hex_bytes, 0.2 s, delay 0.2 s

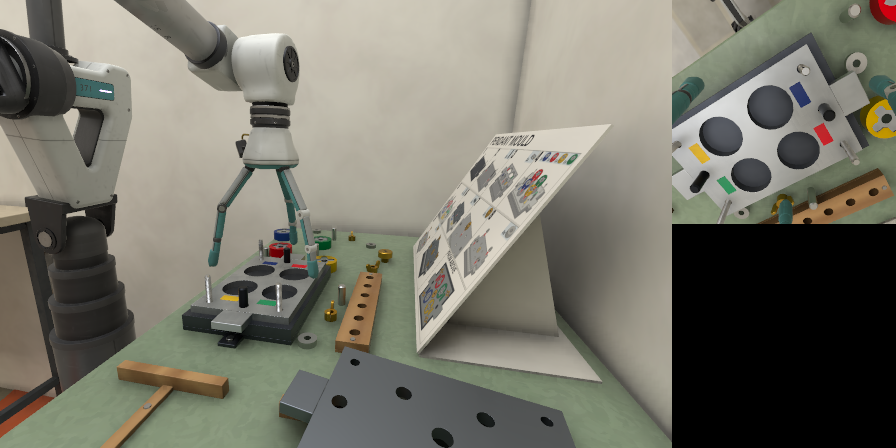R -101 186 520, -1 100 -1, 96 1 29, 175, tips 0 -93 201, 84 49 200, -81 49 201. Base. Camera 1066, 0 24 97, 100 -2 0

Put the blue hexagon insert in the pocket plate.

81F80A7688008008000C18008618027A17BD7FB8487C37FF800800800
